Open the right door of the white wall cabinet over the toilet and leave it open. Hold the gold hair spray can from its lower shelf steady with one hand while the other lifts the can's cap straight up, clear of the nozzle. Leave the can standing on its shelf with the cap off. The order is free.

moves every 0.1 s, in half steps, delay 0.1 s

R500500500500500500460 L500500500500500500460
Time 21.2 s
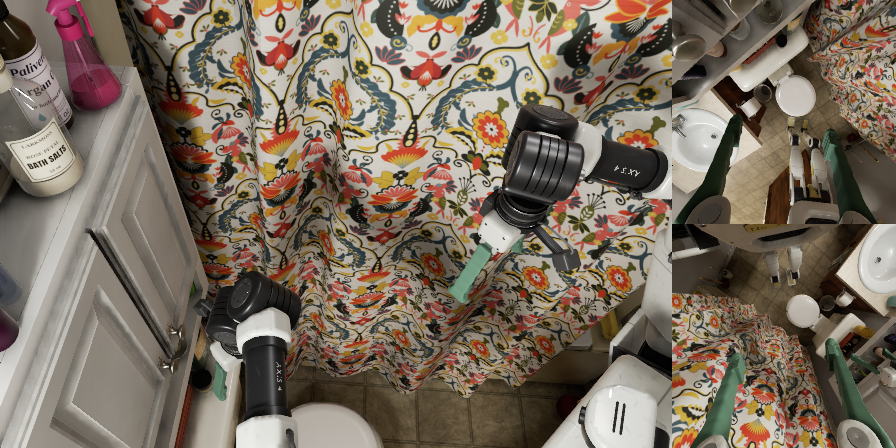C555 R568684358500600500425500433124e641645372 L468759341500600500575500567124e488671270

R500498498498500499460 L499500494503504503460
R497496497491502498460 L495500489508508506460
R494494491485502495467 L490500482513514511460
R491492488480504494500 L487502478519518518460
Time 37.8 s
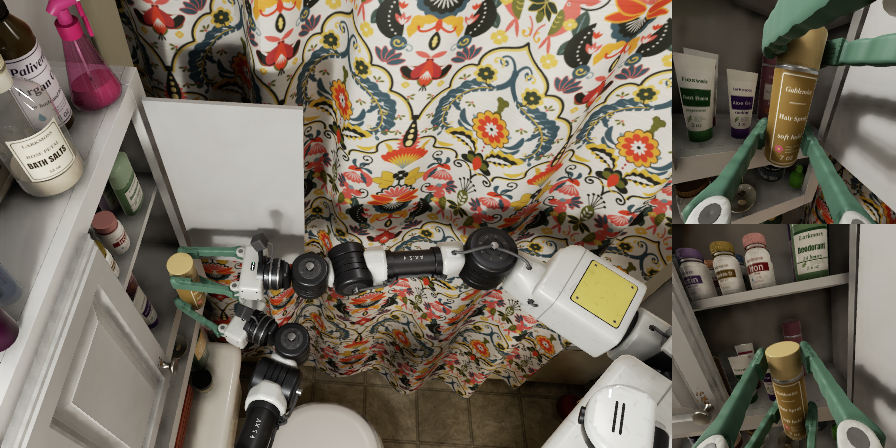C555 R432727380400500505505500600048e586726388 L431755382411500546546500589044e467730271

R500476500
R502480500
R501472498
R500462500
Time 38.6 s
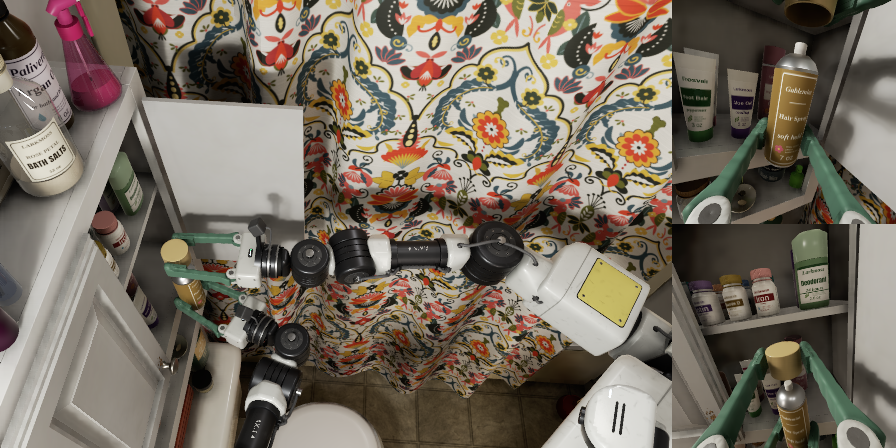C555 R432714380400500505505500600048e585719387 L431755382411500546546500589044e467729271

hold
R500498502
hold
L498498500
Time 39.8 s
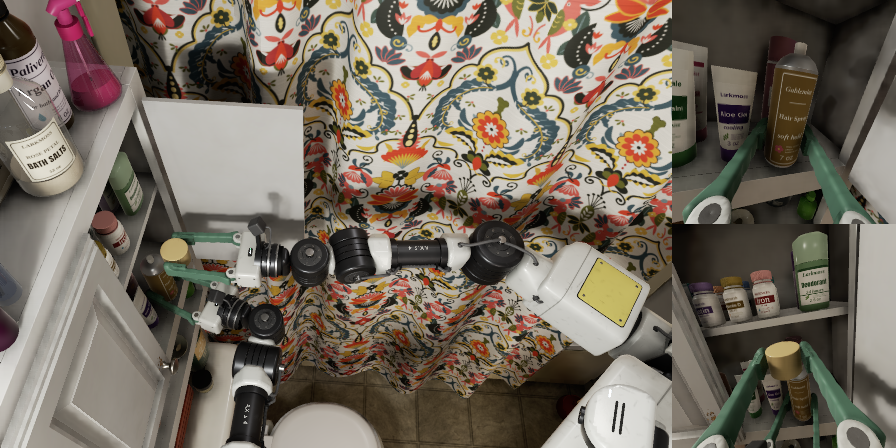C555 R432714380400500505505500600048e585719387 L412756387406500535535500594044e470738278

L477506507500496500500
L489508505
L494504501
L498502500500500500512
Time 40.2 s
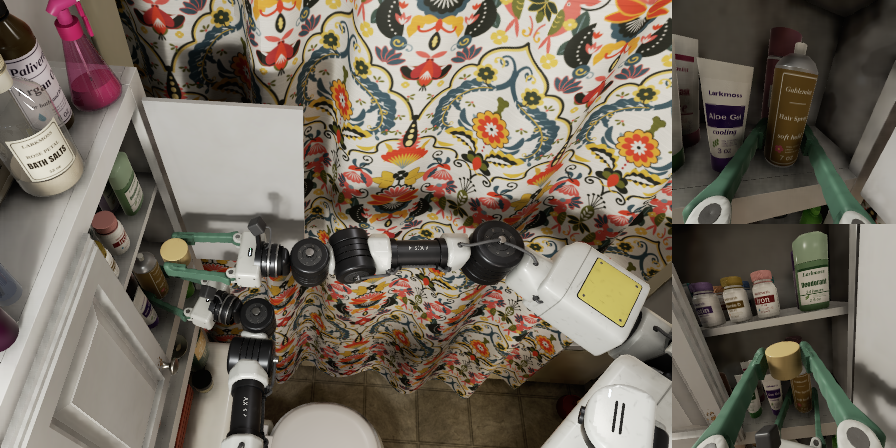C555 R432714381400500505505500600048e585719387 L408757388406500533533500594044e471740280

hold
hold
hold
hold
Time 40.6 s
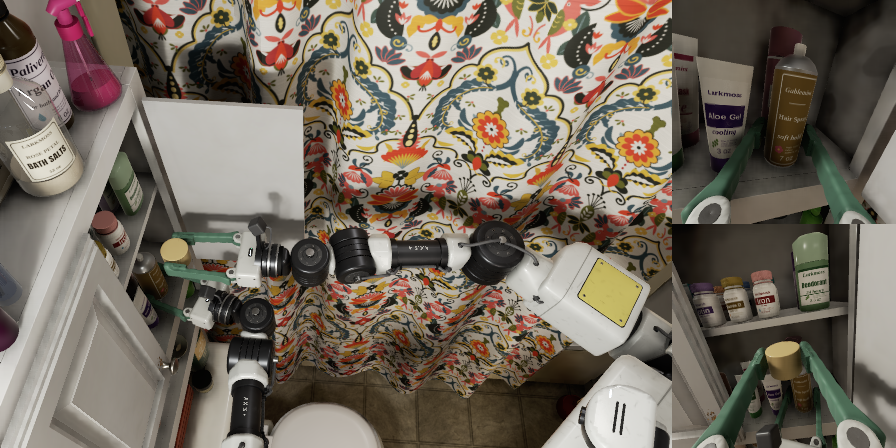C555 R432714380400500505505500600048e585719387 L408758388406500533533500594056e471740280

hold
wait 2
R497508507500502500500 L521500493
R495518515 L542500484
R494528526500504500500 L555498479
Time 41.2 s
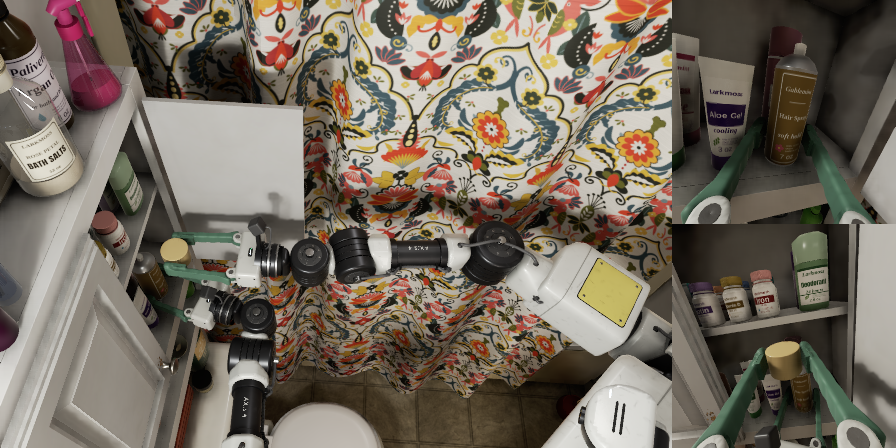C555 R432715381400500506506500600048e585720387 L412758388406500533533500594056e470739279

R494534534 L562496475
R492540537500506500500 L574496466500502498500
R491542541500506500500 L581496452499506496500
R490538535500506500500 L573496436499510494500
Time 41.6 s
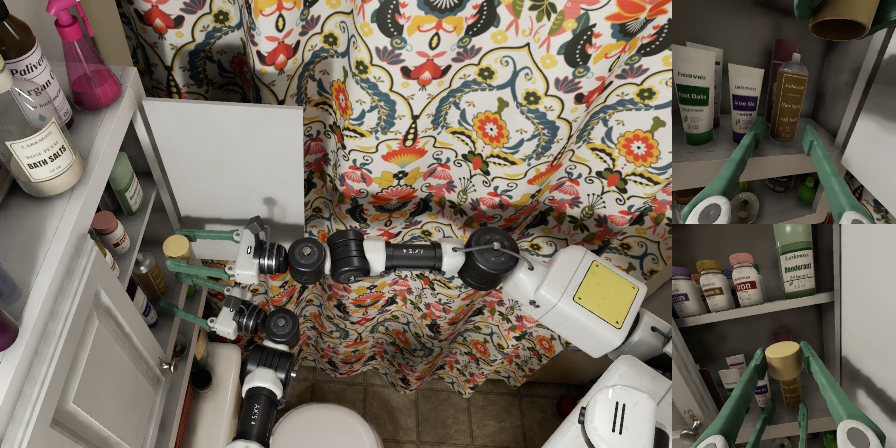C555 R430723389400500510510501600048e584725385 L426757381406501535535500594056e468732274

R492532528e491532486 L560498429496512493500
R495526522502504500500 L541500437496512493500
R496520517 L529502456499510494500
R496510509500502500500 L516500480500504498500
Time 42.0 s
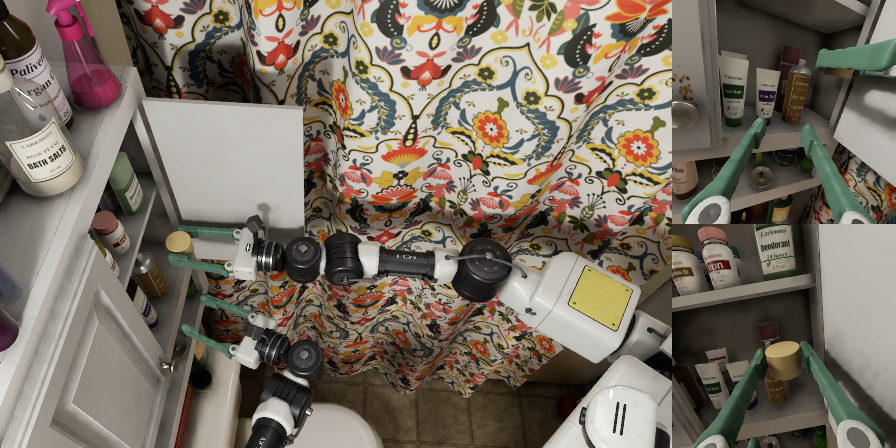C555 R428730395401500512512500599048e582730382 L438757367410507543544500590056e464726261

R499502504 L505500495
hold
hold
R500502500 L500504500
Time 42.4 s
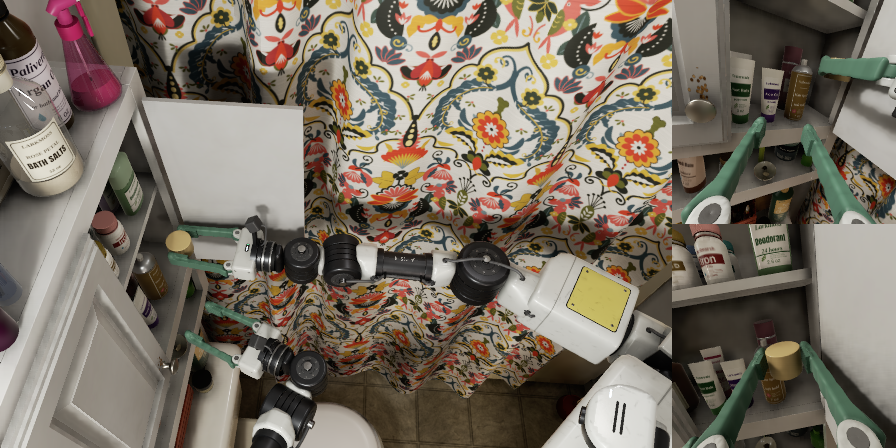C555 R428731396401500513513500599048e582730382 L439757366411507544544500590056e464726260

R499522502498500500500e498518511 L498520500500500498500e493520497
R495548505498500499500e497540531 L497542503498500499500e484538502
R495566505e497560550 L497562503498500499500e478546509
R497556503500500500500e500562551 L499556502e478542511
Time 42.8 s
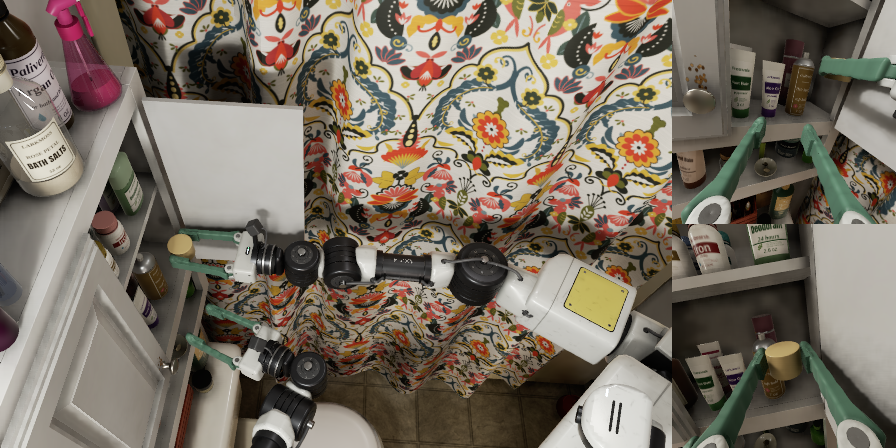C555 R428739396401502513513501599048e581739388 L439765366411509544544501590056e461733262

R500540502e500552543 L500540500500500500500e481540506
R503530495e500546537 L501532498e484544504
R503528495500498502500e499546533 L503530497e484548502
R503524495e499546529 L501528498502500501500e485554497
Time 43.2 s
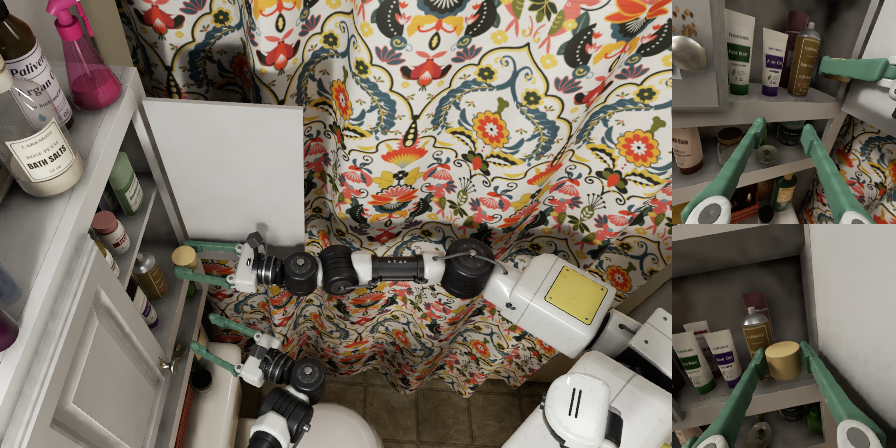C555 R428749396401501513513501599048e581750396 L439774366411509544545501590056e457743262

R502516500502500501500e500540527 L500518500503500503500e486558493
R501500498e498524519 L498502500e490552492
R501492498502500501500 L500492498e494528493
R501488498 Le500504498
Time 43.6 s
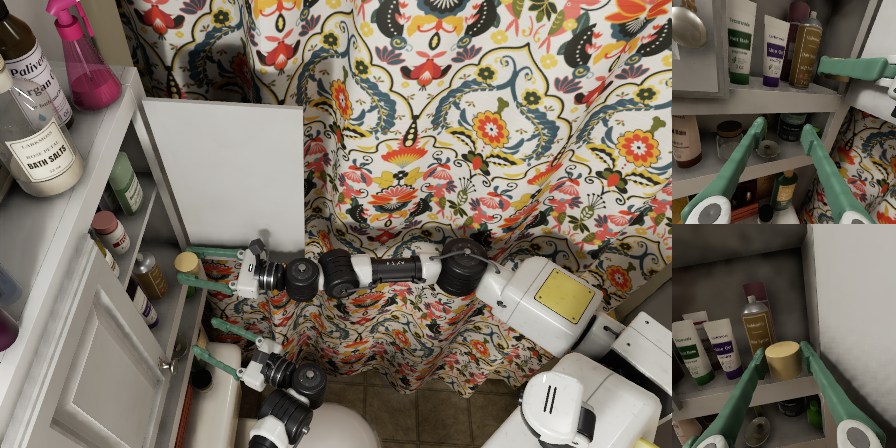C555 R428751396401500513513500599048e581756400 L439777366411507544545500590056e455753261

hold
hold
R488522509498500500500 L500506502500500500500
R476534514
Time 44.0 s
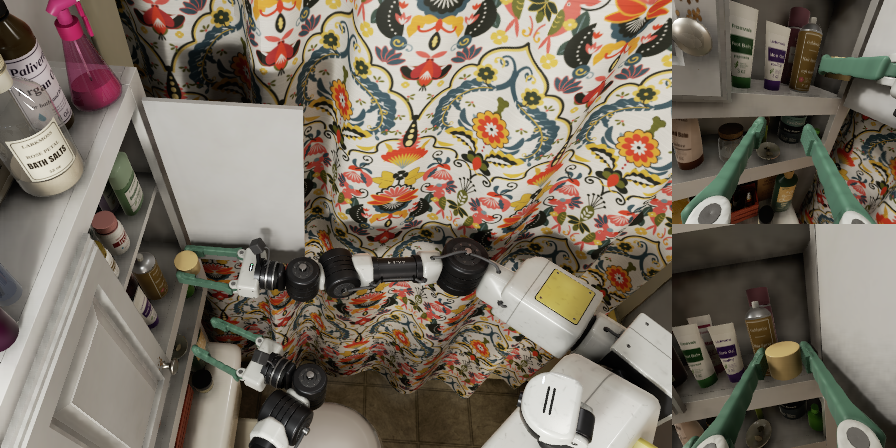C555 R428750396401500513513500599048e580756399 L439776366411507544544500590056e455752261

R472538513
R474534510
R481528508
R489522505
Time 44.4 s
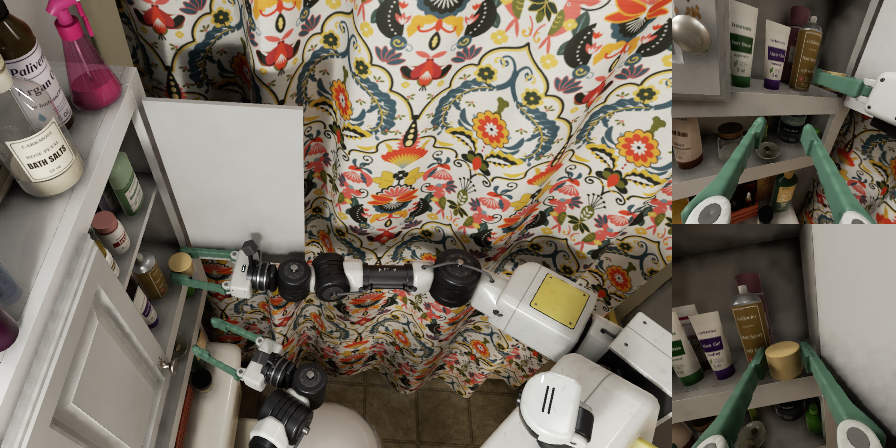C555 R422758399401500512512500599048e576759392 L439777366411507544544500590056e455752261

R493516504
R494514501
hold
R500504500
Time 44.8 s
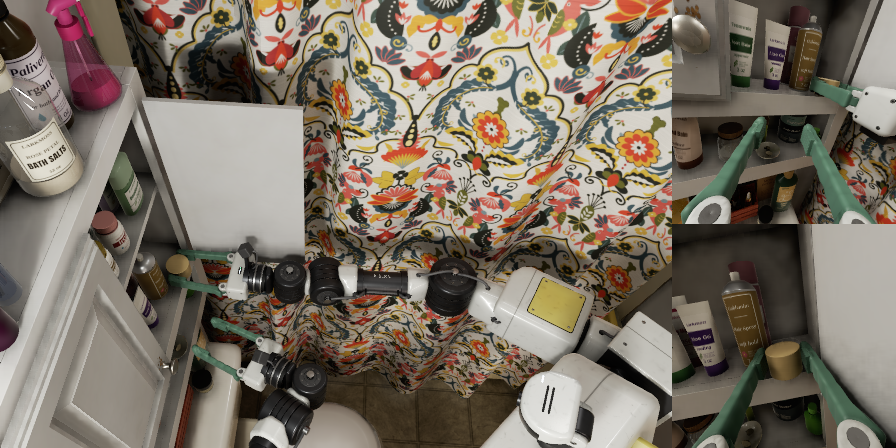C555 R421761399401500513513500599048e574760389 L439777366411507544544500590056e455752261

R500504500
hold
hold
R500504500500500498510
R500504500500500498508
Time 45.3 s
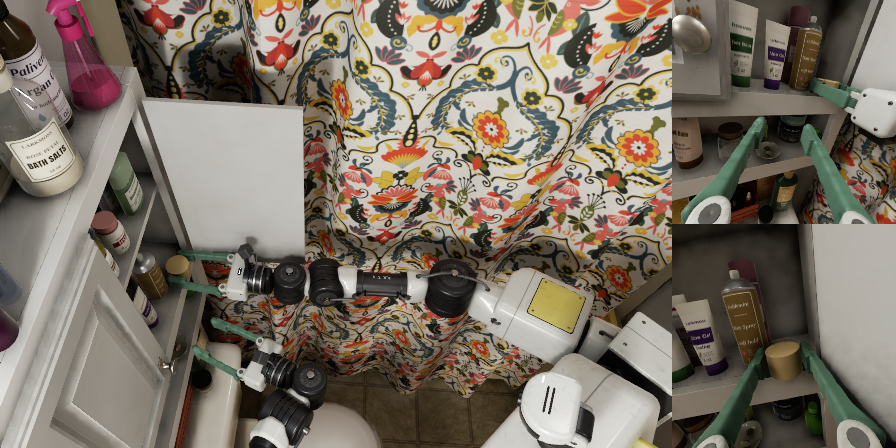C555 R421761399401500513513501599048e574760389 L439777366411507544544500590056e455752261

hold
hold
R502498501
R516488498
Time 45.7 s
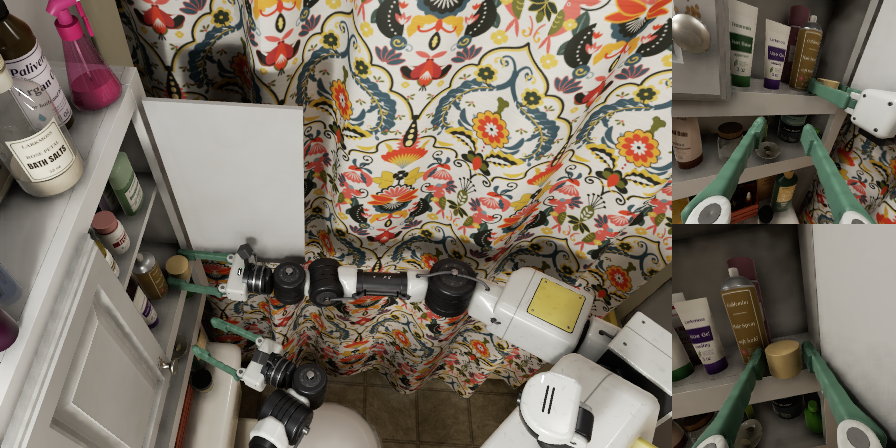C555 R421762399401500513513501599056e575760390 L439777366411507544544500590056e455752261

R530478497
R532458497 L500500502
R527440494e520480534
R523426474500502500500e513472522
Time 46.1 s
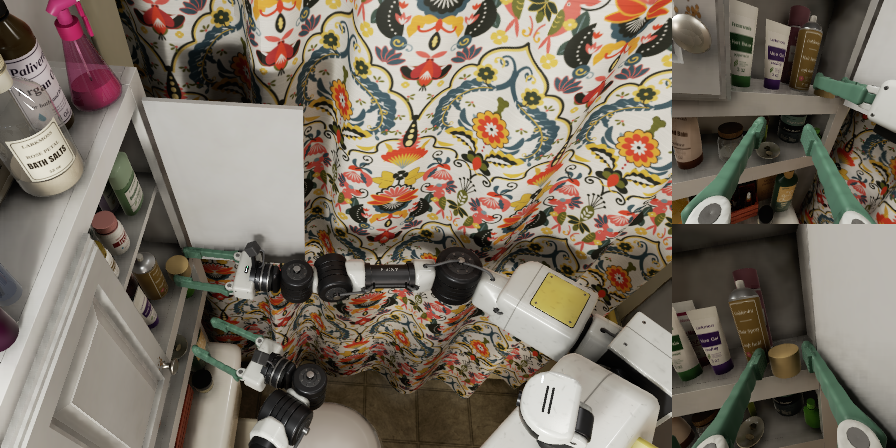C555 R426755399401500513513501599056e580757399 L439777366411507544544500590056e455752261

R522424454500504500500
R523426439500504500500
R522436437500504500500 L500500498
R519450448500504500500
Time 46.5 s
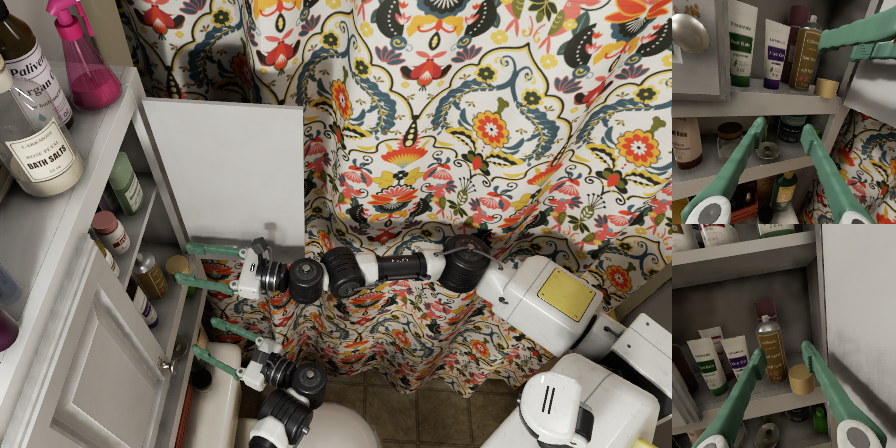C555 R432739388401500516516501599056e581750400 L439777366411507544544500590056e455752261

R512466462500504500500
R504482481
hold
hold
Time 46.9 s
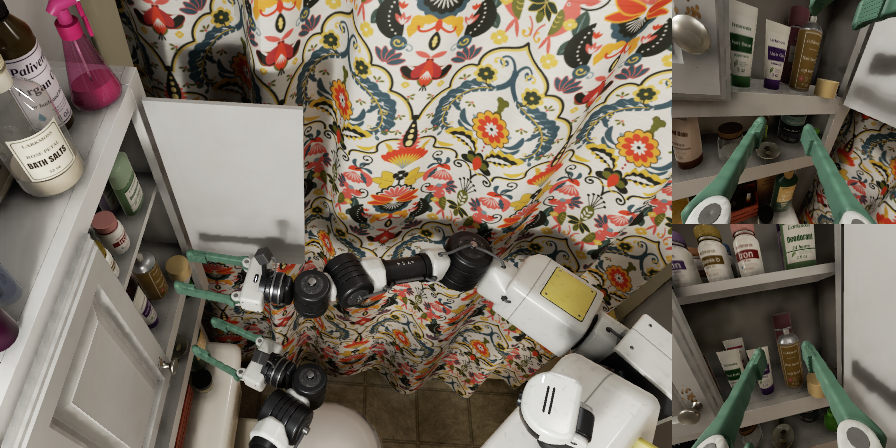C555 R434732382402500518518501598056e580748399 L439777366411507544544500590056e455752261

hold
hold
hold
hold
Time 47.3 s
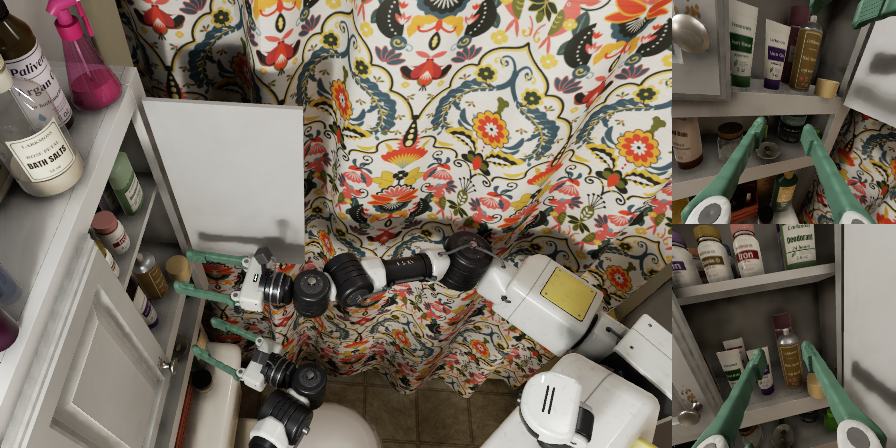C555 R434732382402500518518501598056e580748399 L439777366411507544544500590056e455752261

hold
hold
hold
hold
